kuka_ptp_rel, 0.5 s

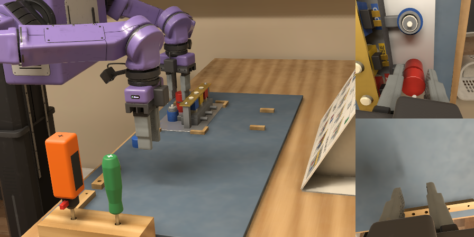R joints 130 83 48 115 -54 -104 66, 430 -391 127, 0 0 -100, -6 -100 0, 35. L joints 56 41 111 128 -66 -129 19, 357 97 67, 0 0 -100, -96 29 0, 33. Torso joints 741. Base. Camera 807 -1419 558, -27 90 -34, 96 27 -7

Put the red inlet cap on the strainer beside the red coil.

R: PTP_REL {A1 -0.10, A2 -0.09, A3 -0.04, A4 -0.17, A5 -0.06, A6 0.18, A7 -0.19}
L: PTP_REL {A1 -7.27, A2 -0.70, A3 6.79, A4 1.36, A5 2.16, A6 -7.87, A7 -60.45}
L: GRIP(0.0)
